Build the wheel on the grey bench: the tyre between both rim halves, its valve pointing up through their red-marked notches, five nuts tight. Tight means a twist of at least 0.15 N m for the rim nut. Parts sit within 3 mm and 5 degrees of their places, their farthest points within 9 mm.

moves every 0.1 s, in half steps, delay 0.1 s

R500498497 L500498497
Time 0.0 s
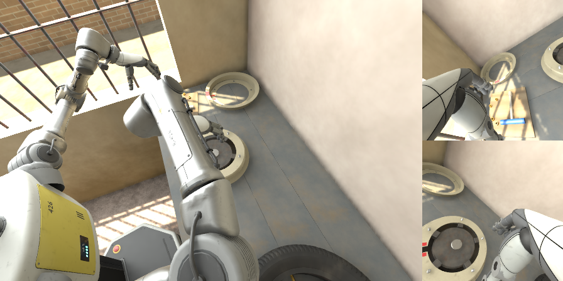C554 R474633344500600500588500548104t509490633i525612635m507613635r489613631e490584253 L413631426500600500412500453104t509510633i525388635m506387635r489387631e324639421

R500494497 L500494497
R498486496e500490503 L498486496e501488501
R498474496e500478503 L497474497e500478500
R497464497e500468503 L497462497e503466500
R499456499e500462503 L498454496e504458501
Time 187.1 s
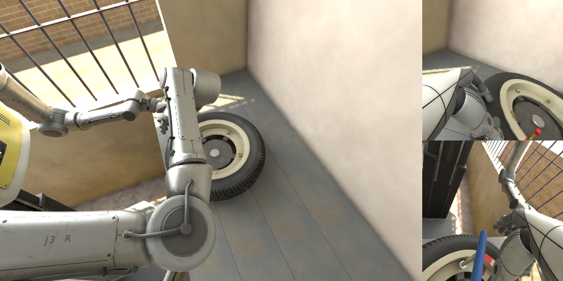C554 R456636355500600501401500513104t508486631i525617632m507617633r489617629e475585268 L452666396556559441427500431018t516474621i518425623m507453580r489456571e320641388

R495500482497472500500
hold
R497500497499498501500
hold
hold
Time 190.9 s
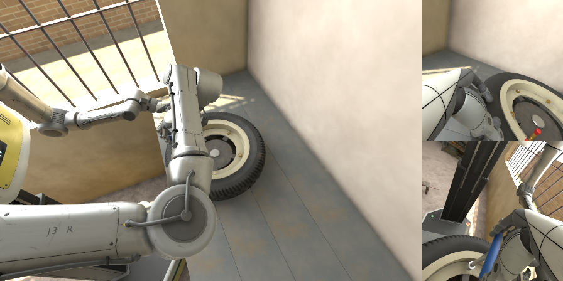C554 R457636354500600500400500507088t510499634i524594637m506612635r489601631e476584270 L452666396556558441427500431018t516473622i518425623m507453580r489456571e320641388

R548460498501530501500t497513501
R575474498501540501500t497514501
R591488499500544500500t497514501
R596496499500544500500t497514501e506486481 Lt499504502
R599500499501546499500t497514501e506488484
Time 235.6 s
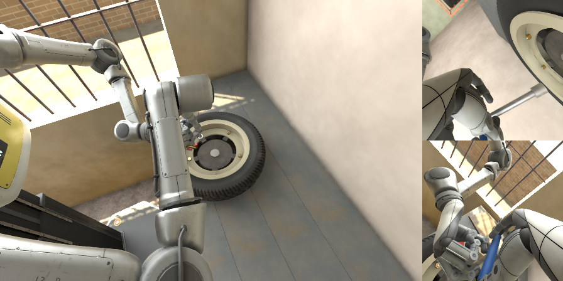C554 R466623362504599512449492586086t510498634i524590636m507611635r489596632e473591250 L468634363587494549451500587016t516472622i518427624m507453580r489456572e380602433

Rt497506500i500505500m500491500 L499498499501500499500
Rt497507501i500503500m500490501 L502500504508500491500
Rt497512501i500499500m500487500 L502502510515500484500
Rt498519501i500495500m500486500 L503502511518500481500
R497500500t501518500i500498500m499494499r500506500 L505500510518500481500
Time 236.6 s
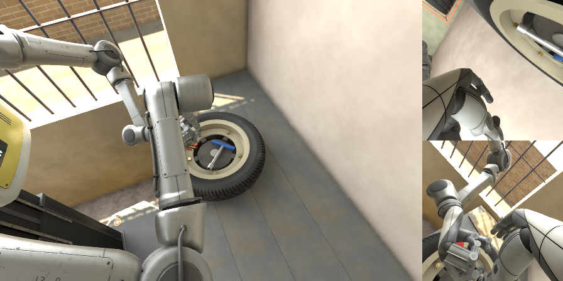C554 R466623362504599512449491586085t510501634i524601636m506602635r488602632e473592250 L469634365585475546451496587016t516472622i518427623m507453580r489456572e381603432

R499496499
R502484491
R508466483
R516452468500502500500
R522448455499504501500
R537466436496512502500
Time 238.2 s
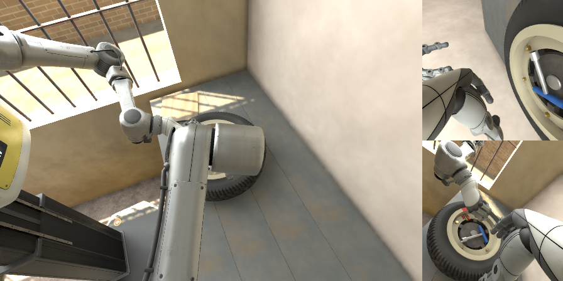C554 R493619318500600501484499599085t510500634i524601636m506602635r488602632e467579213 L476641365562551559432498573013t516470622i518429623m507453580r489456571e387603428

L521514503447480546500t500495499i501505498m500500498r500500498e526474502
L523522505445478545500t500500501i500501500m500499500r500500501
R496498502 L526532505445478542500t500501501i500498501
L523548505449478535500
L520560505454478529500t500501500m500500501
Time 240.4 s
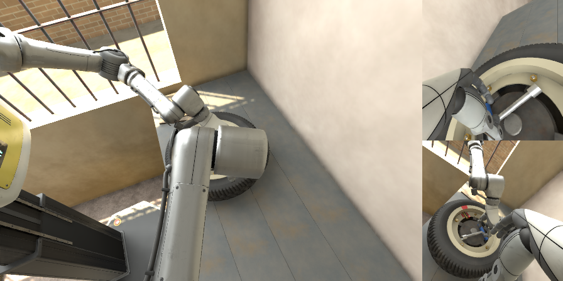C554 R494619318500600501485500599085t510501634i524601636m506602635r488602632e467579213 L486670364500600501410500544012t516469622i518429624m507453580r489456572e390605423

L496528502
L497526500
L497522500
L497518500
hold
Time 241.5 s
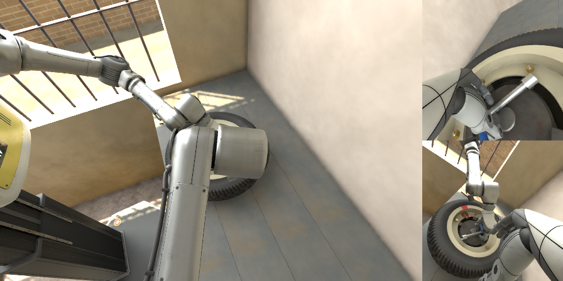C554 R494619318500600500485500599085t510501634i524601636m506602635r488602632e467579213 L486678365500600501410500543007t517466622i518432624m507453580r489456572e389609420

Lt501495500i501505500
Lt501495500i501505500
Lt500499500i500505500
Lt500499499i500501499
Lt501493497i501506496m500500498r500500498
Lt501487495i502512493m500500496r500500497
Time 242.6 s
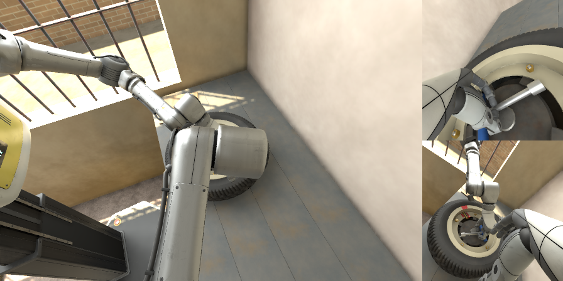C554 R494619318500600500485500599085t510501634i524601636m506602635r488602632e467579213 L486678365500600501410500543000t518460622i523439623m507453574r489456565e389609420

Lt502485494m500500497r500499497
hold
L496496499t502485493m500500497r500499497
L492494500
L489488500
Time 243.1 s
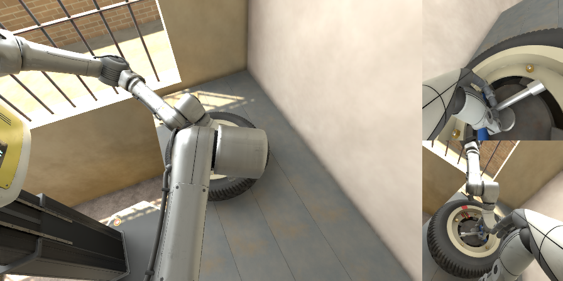C554 R494619318500600500485500599085t510501634i524601636m506602635r488602632e467579213 L486678365500600500410500543000t518459622i524439623m507453569r489455561e389609420

R496498502 L489480500t503485493m500499498r500499499
R496498502 L490474499e505484513
L493468499
L496468502
L497470500
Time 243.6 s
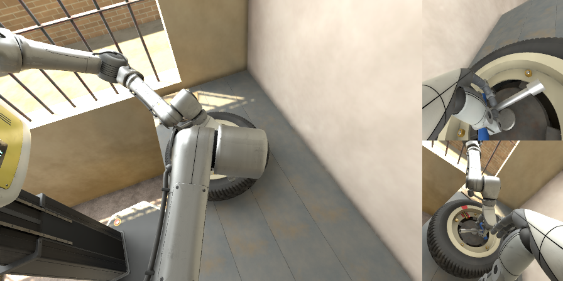C554 R494619318500600500485500599085t510501634i524601636m506602635r488602632e467579213 L484671365500600501410500543000t518459622i524439623m507452568r489454560e389606424

L499476499
hold
Lt504485493i498514493r499499500
Lt504485493
Lt505484493i500514493
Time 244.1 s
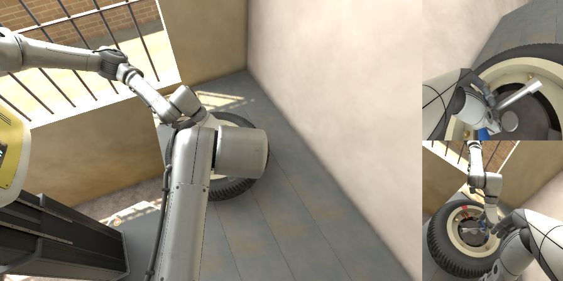C554 R494619318500600500485500599085t510501634i524601636m506602635r488602632e467579213 L484669364500600501410500543000t518460623i519438624m507452568r489453560e389605424

L497484500500496500500t505484493i503514493
L496464502500490500500t505484492
L496444502499484499500t505484492i502514492
L494430503500478500500t505484493
L482432519501464499500t505484493
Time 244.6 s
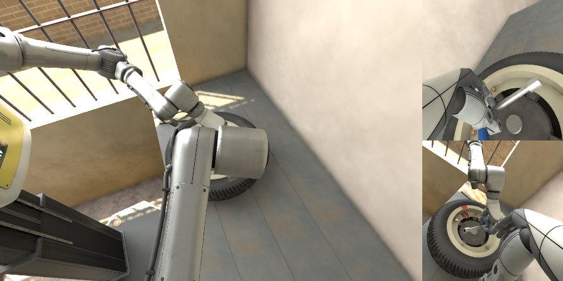C554 R494619318500600500485500599085t510501634i524601636m506602635r488602632e467579213 L484658365500600500405500532000t518460623i520438624m507452568r488453560e388604426

L465452544503448497500t505484493
L449474564504436498500t505485493
L442490574504432498500t505485492e450534501
L441498576506430500500t505484492e455532496
L441500576507430501500t505484492e460530490
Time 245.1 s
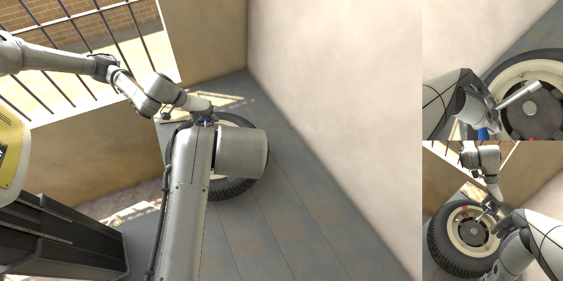C554 R494619318500600500485500599085t510501634i524601636m506602635r488602632e467579213 L470652383501600504405502469000t518459623i520438624m507452568r488453560e375612427

L441500576507430501500t505485493e467528486
L441500576507430501500t505485493e473528486
L441500576509432502500t505485493e480526484
L441498576507432504500t505484493e487522482
L449498567507438504500t505484493e491516483
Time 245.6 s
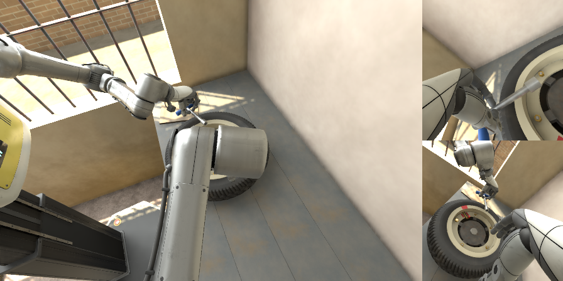C554 R494619318500600500485500599085t510501634i524601636m506602635r488602632e467579213 L454652404496600507443504418000t518459623i520438624m507452568r488453560e367619423

L460500550504452504500t505485493e497512486
L468500541504462504500t505484492
L477496533504468501500t505484492e495544441
L473494544504462501500t505484492e491594345
L453502560503446506500t505485492e505592306
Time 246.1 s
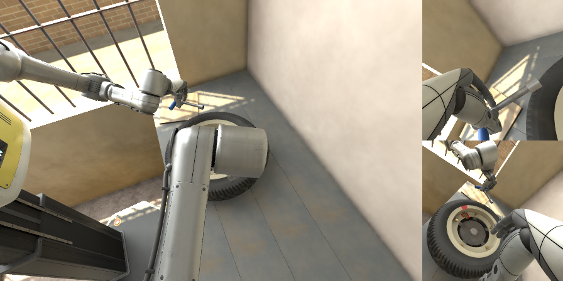C554 R494619318500600500485500599085t510501634i524601636m506602635r488602632e467579213 L448650415493600507472505404000t518459623i520438624m507452568r488453560e364631406

L435516568503438508500t505485493e519552346
L438528570505440510500t505485493e519518414
L445544569505450507500t505485493e511504461
L458560557504468504500t506484493
L466572542503484503500t506484493
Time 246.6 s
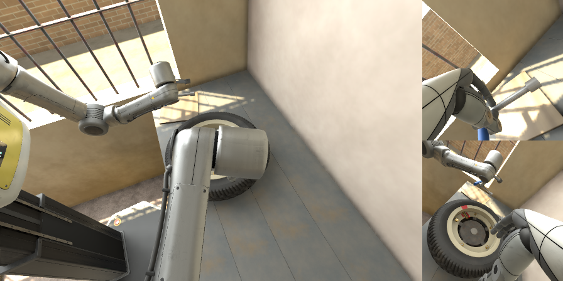C554 R494619318500600500485500599085t510501634i524601636m506602635r488602632e467579213 L434660433485599503520506402000t518459623i520438624m507452568r488453560e365638384

L472576531t506485493
L478574524t506485492
L482572522t506484492
L487562518t506484493
L492548509t506485493
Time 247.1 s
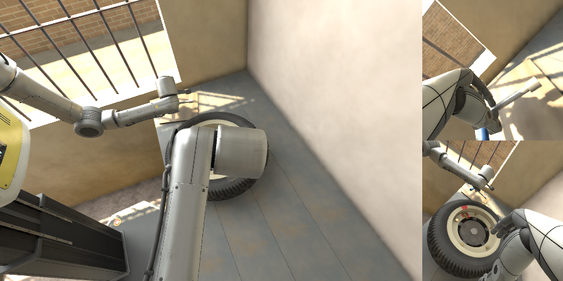C554 R494619318500600500485500599085t510501634i524601636m506602635r488602632e467579213 L428681440484599503522507403000t518459623i520438624m507452568r488453560e359640384

L496534502t506485493
L499526499t506484492
L496522499t504490496i501509496
L497510500t501498499i500502499
Lt500501500i500499500
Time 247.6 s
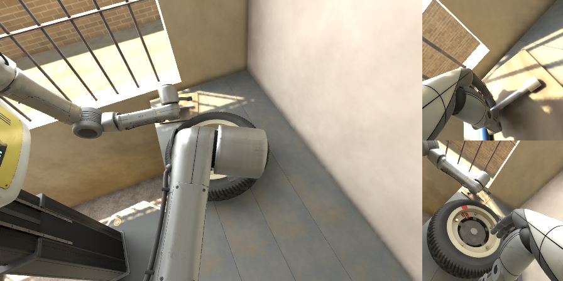C554 R494619318500600501485500599085t510501634i524601636m506602635r488602632e467579213 L428687440484599504522507403000t518460623i520438624m507452568r488453560e358640383

hold
Lt500501500i500499500
Lt500502500i500498500
Lt499505500i499495500
L497500500t499508500i499493500m500501505r500502504
Lt499508500i499493500m500501506r500501505
Li498496499m500500506r501501506
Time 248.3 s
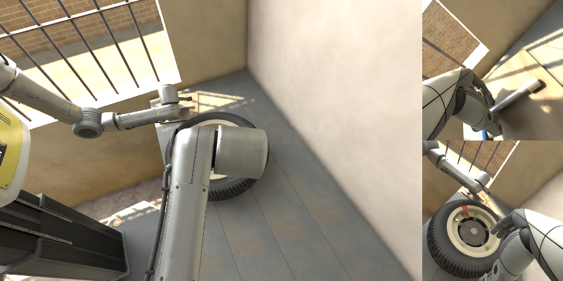C554 R494619318500600500485500599085t510501634i524601636m506602635r488602632e467579213 L428687440484599503522507403011t517468623i519430624m507453572r488455564e358640383

Lm500500507r501501506
Lm500500506
Lr500501503
Lm500500502r500501502
hold
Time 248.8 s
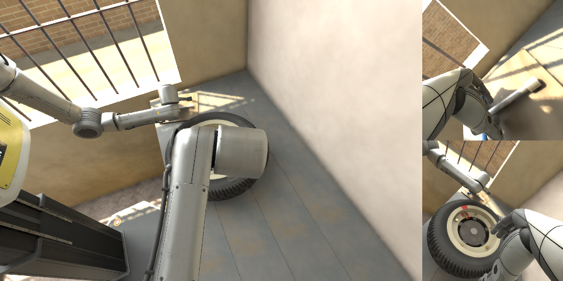C554 R494619318500600500485500599085t510501634i524601636m506602635r488602632e467579213 L428687440484599503522507403014t516471623i518428623m507453580r489457571e358640383

hold
L501482499e505498510
L504462498
L507444493
L506430484
L508418477
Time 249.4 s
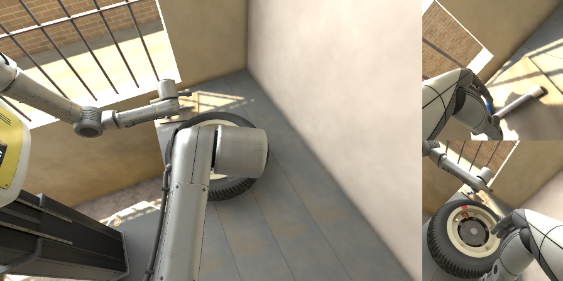C554 R494619318500600500485500599085t510501634i524601636m506602635r488602632e467579213 L430676438485599504522507403014t516471623i518428623m507453580r489457571e360640384

L507412471
L507418471
L506432476
L505452483e529494486
L501470490e526496478
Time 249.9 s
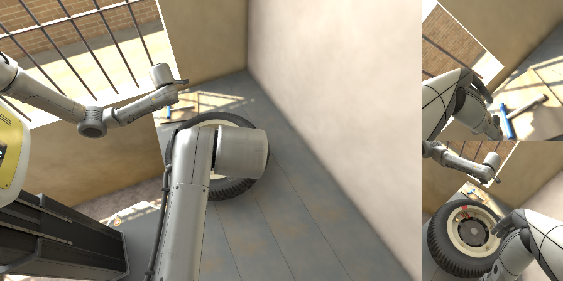C554 R494619318500600500485500599085t510501634i524601636m506602635r488602632e467579213 L432656431485599504522507403014t516471623i518428623m507453580r489457571e366639381

L498484496
hold
hold
hold
hold
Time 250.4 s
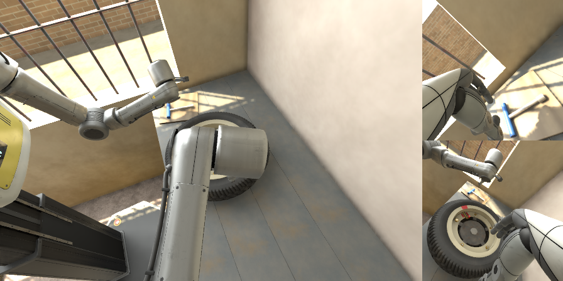C554 R494619318500600500485500599085t510501634i524601636m506602635r488602632e467579213 L432655431484599504522507403014t516471623i518428623m507453580r489457571e368639379

hold
hold
hold
hold
hold
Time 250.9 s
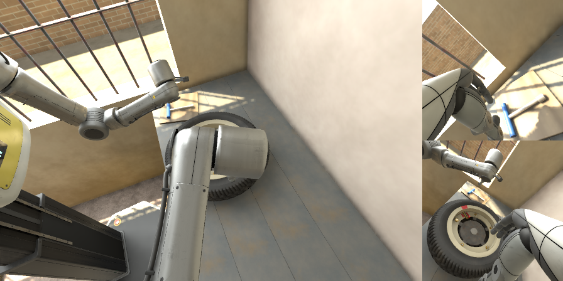C554 R494619318500600500485500599085t510501634i524601636m506602635r488602632e467579213 L432655431484599504522507403014t516471623i518428623m507453580r489457571e368639379

done
